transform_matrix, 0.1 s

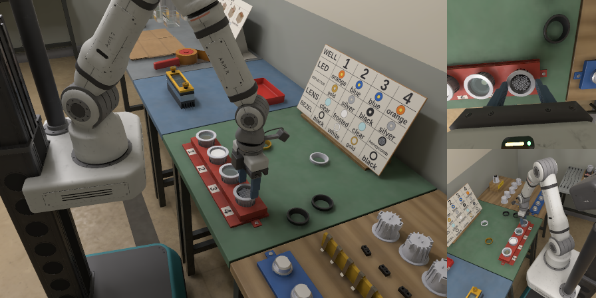R 436 -191 80, 0 0 -100, 19 -98 0, 59. Base. Camera 208 -900 727, 18 80 -58, 98 -22 1
matrix: 0.981 0.193 0.003 0.436 0.193 -0.981 0.001 -0.191 0.003 -0.001 -1.000 0.080; gripper: 0.059
base: 0.000 0.000 0.000

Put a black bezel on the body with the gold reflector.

matrix: 0.981 0.192 0.002 0.469 0.192 -0.981 0.002 -0.196 0.003 -0.001 -1.000 0.088; gripper: 0.070
